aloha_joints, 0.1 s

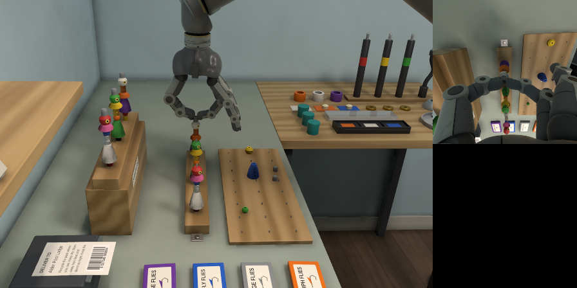R joints -27 53 -52 83 22 77 110, 690 -54 131, 1 0 -100, -96 -27 -1, 4, tips 0 -16 158, 30 98 175, 0 11 160, -30 98 175. Torso joints 734. Camera 370 827 538, 26 -85 -45, -95 -30 2
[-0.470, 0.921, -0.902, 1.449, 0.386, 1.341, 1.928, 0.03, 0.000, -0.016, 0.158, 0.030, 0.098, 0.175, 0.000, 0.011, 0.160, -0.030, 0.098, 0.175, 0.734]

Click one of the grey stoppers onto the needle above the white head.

[-0.461, 0.950, -0.887, 1.445, 0.408, 1.322, 1.930, 0.00, 0.000, 0.002, 0.146, 0.030, 0.096, 0.175, 0.000, -0.016, 0.141, -0.030, 0.096, 0.175, 0.733]
